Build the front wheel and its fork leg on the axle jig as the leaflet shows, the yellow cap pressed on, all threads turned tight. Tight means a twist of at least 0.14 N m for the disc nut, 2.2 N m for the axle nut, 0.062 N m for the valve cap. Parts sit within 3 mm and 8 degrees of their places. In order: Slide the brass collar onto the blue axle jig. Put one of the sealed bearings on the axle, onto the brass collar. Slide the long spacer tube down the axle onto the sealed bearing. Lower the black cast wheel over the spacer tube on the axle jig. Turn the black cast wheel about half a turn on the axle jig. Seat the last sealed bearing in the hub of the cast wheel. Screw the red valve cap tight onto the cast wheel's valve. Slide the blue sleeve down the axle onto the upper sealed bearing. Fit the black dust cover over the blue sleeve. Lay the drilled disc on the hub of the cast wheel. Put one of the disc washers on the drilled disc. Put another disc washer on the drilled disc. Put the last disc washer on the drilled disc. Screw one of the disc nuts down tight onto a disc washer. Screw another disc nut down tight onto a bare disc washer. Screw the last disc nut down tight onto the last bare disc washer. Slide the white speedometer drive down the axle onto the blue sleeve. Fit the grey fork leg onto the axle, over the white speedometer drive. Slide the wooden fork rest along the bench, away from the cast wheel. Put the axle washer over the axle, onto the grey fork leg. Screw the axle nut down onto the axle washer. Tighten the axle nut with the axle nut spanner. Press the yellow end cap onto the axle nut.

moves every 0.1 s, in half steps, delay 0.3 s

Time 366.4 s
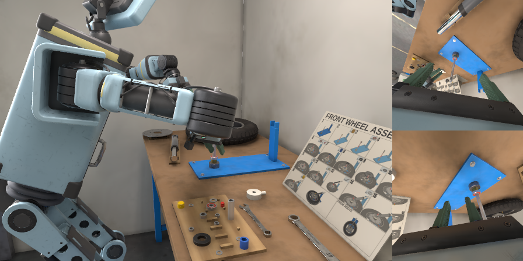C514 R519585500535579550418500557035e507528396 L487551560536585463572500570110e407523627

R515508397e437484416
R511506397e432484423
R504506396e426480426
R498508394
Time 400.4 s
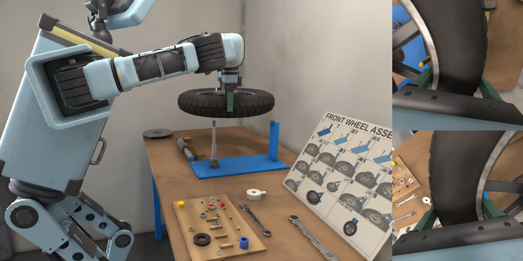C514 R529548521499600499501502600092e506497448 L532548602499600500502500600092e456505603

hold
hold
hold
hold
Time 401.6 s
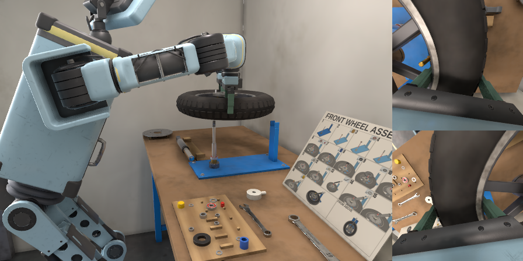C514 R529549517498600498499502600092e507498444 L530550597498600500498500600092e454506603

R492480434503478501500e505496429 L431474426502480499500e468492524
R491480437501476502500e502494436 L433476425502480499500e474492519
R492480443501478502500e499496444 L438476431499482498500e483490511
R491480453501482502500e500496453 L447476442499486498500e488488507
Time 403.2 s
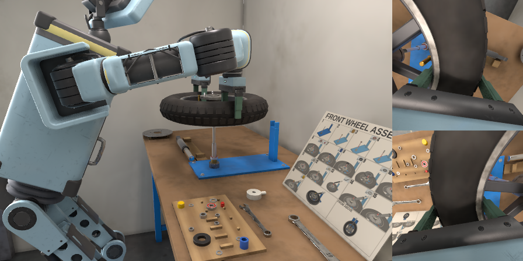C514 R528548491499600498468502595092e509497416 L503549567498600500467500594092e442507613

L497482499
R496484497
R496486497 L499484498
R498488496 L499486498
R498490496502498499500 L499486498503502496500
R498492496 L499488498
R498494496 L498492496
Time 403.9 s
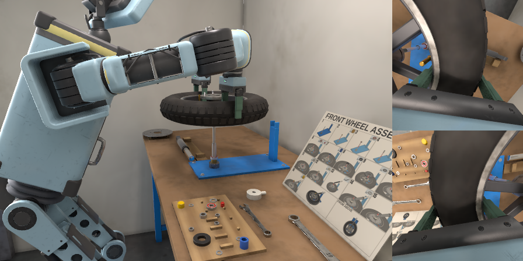C514 R528548490499600498468501595092e509497416 L503548567498600500467499594092e442507613

R496500497501498502500 L496500497e497502504
R496508497e503512496 L496508497e496506505
R495516498e501510497 L496514497e497508504
R496518497e501508497 L497518499e496504502
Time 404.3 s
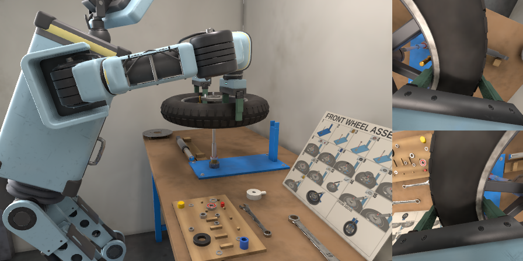C514 R529550490500600499468501595092e509499415 L504550567498600501467499594092e443508613

R494532497e502518499 L495530498e496514505
R495538498e502520499 L495538498e496520505
R495544498e503524501 L496546500e497522504
R495544498e504524503 L496546500e496522502
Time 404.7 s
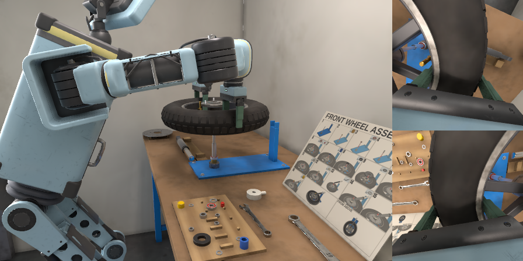C514 R529557490500600499468500595092e510502415 L504557567499600501467499594092e443510613

R496542497e502524504 L496542500e498520501
R496534497e501520502 L495534498e498516501
R495526496e501516502 L495526498e500512500
R496520497e501512502 L497520499e500510500
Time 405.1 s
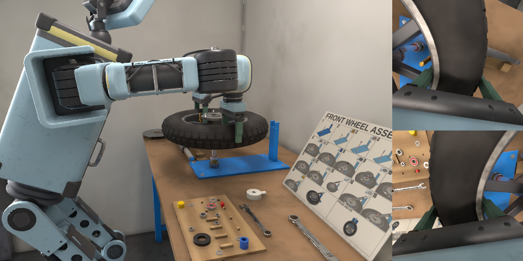C514 R529570490500600499468500595092e511509415 L504570567499600501467499594092e442516614

R496518497e500512504 L497520499e500510500
R496522497e500514504 L496524500e498512501
R496522497e500514504 L496524500e499512498
R495514498e499510503 L496514500e500508500
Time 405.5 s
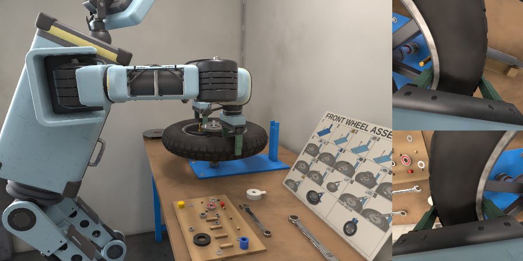C514 R529580490499600500468500595092e511514416 L504580567499600501467499594092e442521613

R496502497e501502502 L496502500e500502500
R496492497e501498502 L496492500e500498500
Re500494500 Le500494500
hold
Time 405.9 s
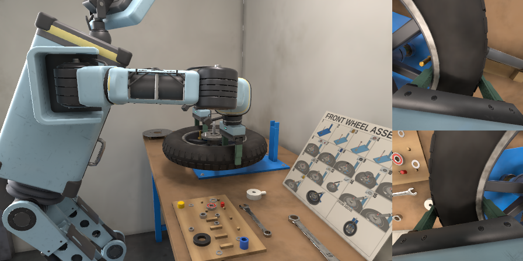C514 R529589490499600499468500595092e511518416 L504588567499600501467499594092e442524613

hold
hold
L497484499
L497484499501500497500
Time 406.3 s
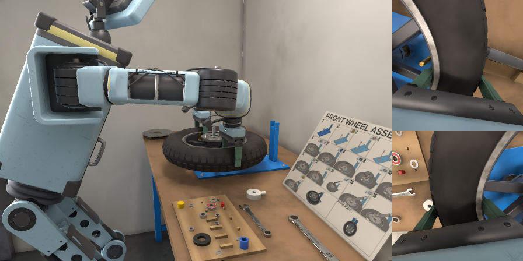C514 R529590490499600499468500595092e511519417 L504589567499600501467499594092e442525613

R496484497501498497500 L496486500
R496486500 L496488502
R496490500 L496492502
R497494499 L496496502
R496494497 L496496500
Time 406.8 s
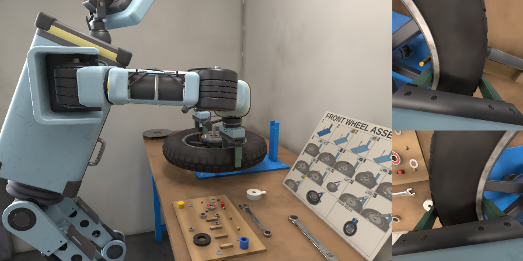C514 R529590490500600500468500595092e511519416 L504590567500600501467499594092e442525613

R496490497 L497492499
R496488497
hold
hold
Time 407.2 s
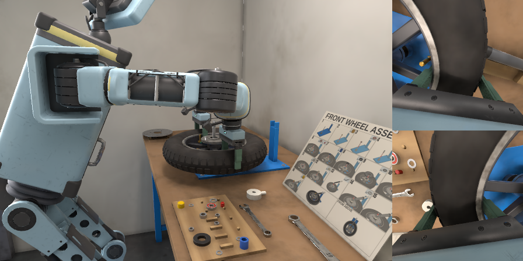C514 R529592490500600500468501595092e511520417 L504592567500600501467499594092e442526613

hold
R496490497 L496492500
R496494497 L496494500e502500499
R496498497e500500504 L496498502e501500502
R496500497e500500504 L498500501e503496501
R497498499500498500500e500502504 L498500501e500498500
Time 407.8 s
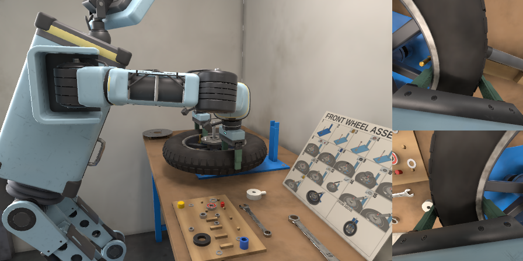C514 R529592490500600499468501595092e511520417 L504592567500600500467499594092e442526613

R497502499e499504503 L498502501e500502500
Re501502502 Le498502501
L498502501
hold
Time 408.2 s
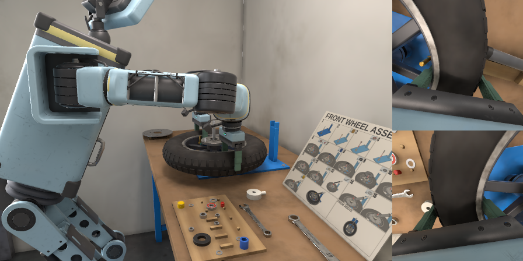C514 R529593490500600499468501595092e511521417 L504593567500600500467500594092e442526612

hold
R497516499499498498518 L498516501502500499518
hold
R499510498
hold
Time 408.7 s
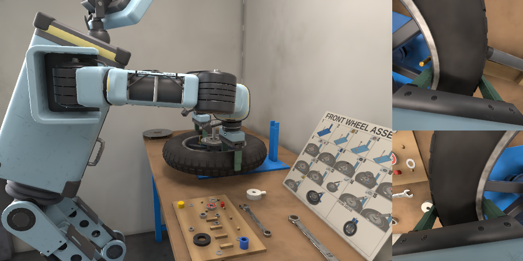C514 R529593490500600499468501595092e511521417 L504593567500600500467500594092e442527612

hold
hold
hold
R500490500 L500490500
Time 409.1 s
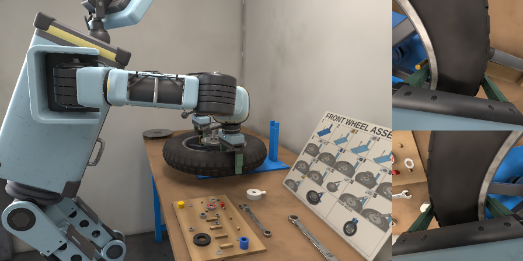C514 R528596490501600499467501594110e511522418 L504595567500600501467499594110e442528612

R500478500e501482497 L500476500
R500458500e502472495 L500458500e498474505
R498444501500500500496e501468493 L498446501
R497436504e500466496 L495438503
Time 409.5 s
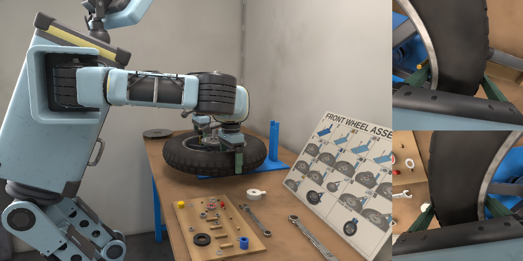C514 R528594490501600499467501594110e511522417 L504594567500600501467499594110e442527612

R494432510500498500478e500466500 L490440510500502500494
R484432525500496500500e500466513 L478456530
R472434542501492502460e501468531 L464476551500502500492
R466434559499490503500e499468546 L453490568
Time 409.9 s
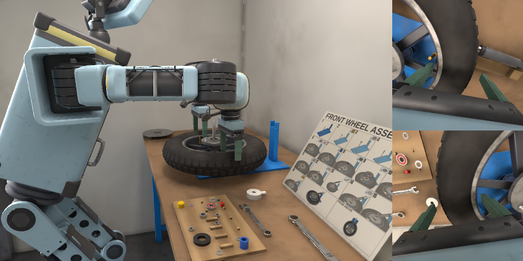C514 R528582491501600499467501594099e511515416 L503582567500600501467499595110e441522614

R461440566498488501460e498470556 L442502578501502502496
R457446568500488500473e496474565 L439510580
R456454571500488500483e493478567 L440514579501502502500
R454472575498486501500e488482572 L440518579501502502500
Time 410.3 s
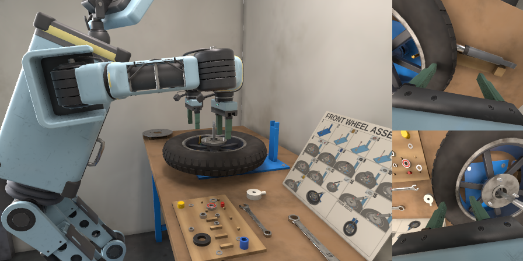C514 R522567500500600499461501592048e511508423 L494578579501600501469499595092e431518620

R454490575498486501500 L442520578501502502495
R463512558501490502500 L442520578501502502500
R474528541501492502500 L442520578503502501500
R488542520 L442520578503502501500
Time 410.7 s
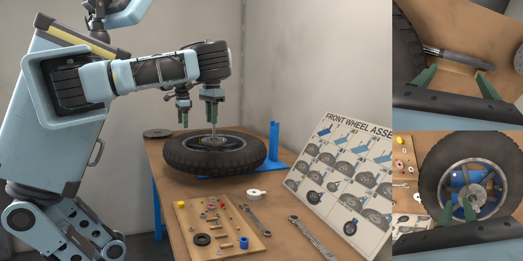C514 R511559516500600498452502587024e509503438 L481581597500600502470498595088e412518627

R497546506 L440520579503502501496
R500538500 L442520578501502502500
R499524498 L442520578501504502497
R500512500 L442520578
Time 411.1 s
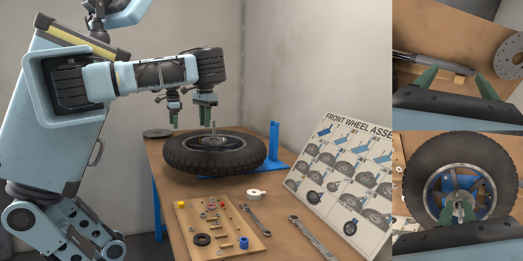C514 R506566524500600498447502585024e507506447 L467586615499600503472497596083e395518629

L442520578503502501500
R500500500 L443518576
L448518568503502501497
L460514553
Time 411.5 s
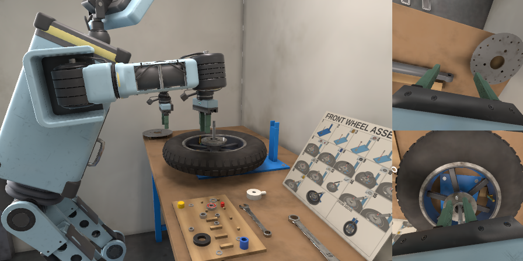C514 R506571524500600498448501585024e508510447 L455590632498600504474496597080e381517628

L475508534
L491502516
L497500504
hold
